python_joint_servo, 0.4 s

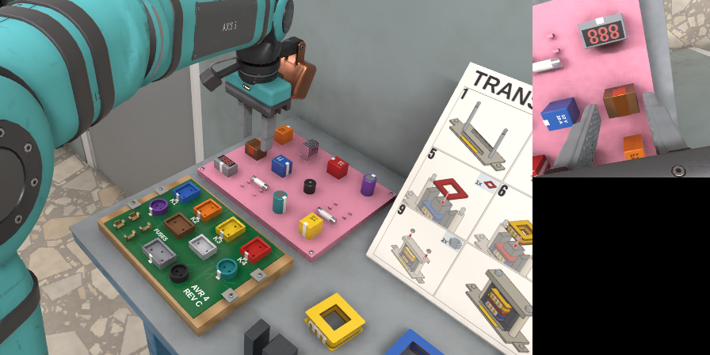R joints -24 3 103 0 74 27, 626 255 52, 0 0 -100, 4 100 0, 43. Camera 116 -242 541, 57 52 -63, 70 -71 4
arm.servo_j([-0.423, 0.051, 1.791, 0.001, 1.292, 0.465])
arm.gripper.move(0.043)

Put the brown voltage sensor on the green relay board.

arm.servo_j([-0.423, 0.056, 1.815, 0.003, 1.257, 0.458])
arm.gripper.move(0.003)
